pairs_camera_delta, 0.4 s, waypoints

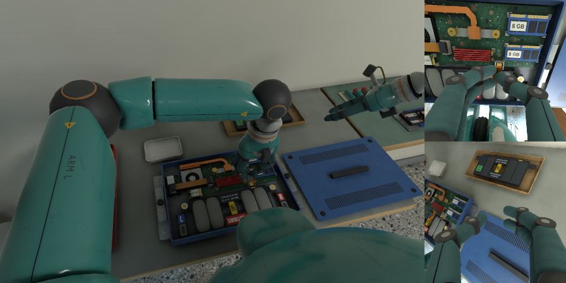R 328 -70 664, -59 27 76, 70 -30 65, 25, tips 0 -21 145, 12 21 146, -12 21 146. L 98 79 615, -3 65 76, 97 -16 17, 0, tips 0 9 143, 12 -7 145, -12 -7 145. Base. Camera 592, 2 -65 -76

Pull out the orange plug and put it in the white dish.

R: position x=+0 y=+0 z=+0 thumb thumb_x=+0 thumb_y=+0 thumb_z=+0 index index_x=+0 index_y=+0 index_z=+0 middle middle_x=+0 middle_y=+0 middle_z=+0 | L: position x=-134 y=-62 z=+41 rotation rx=-0.1 ry=-0.8 rz=-1.2 thumb thumb_x=+0 thumb_y=-31 thumb_z=-22 index index_x=+0 index_y=+25 index_z=-16 middle middle_x=+0 middle_y=+24 middle_z=-15 | base forward=+0 left=+0 turn_left=+0.0
